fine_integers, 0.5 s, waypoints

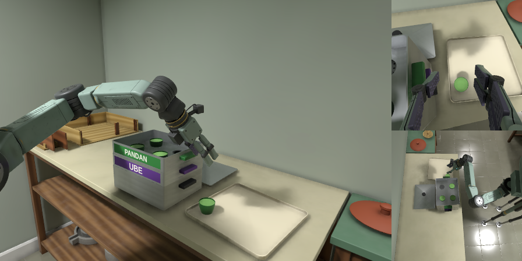R 772 -141 201, 61 0 -79, -1 -100 0, 64. Base. Camera 265 -701 485, 63 73 -27, 76 -64 2
77152,-14149,20116,29693,-110,10187,6415,0,0,0

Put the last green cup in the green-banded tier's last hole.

77670,-15652,8262,29012,-2746,9919,6417,6,-21,-2
